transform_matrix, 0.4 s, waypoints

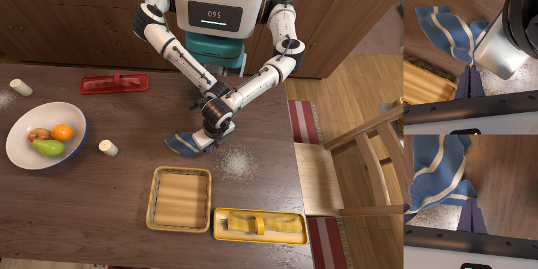R 488 70 23, 1 0 -100, -100 -3 -1, 2. L 598 78 88, 0 0 -100, -70 72 0, 3. Base. Camera 854 82 754, -42 -7 -90, -19 98 2
right matrix: 0.027 -1.000 0.005 0.488 -1.000 -0.027 0.005 0.070 -0.005 -0.005 -1.000 0.023; gripper: 0.002
left matrix: -0.718 -0.696 0.001 0.598 -0.696 0.718 0.003 0.078 -0.003 0.002 -1.000 0.088; gripper: 0.003
base: 0.000 0.000 0.000

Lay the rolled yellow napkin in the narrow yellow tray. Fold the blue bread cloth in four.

right matrix: 0.475 -0.880 0.004 0.461 -0.880 -0.475 0.004 0.041 -0.001 -0.006 -1.000 0.078; gripper: 0.000
left matrix: -0.597 -0.802 0.002 0.592 -0.802 0.597 -0.001 0.083 -0.001 -0.002 -1.000 0.124; gripper: 0.006
